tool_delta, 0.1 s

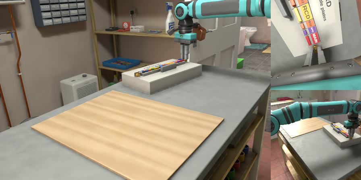R 235 292 1214, 0 100 0, -57 0 82, 13. Base. Camera 377, -2 35 94, 100 6 0

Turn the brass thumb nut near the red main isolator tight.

R502499503500500566499 B500500500
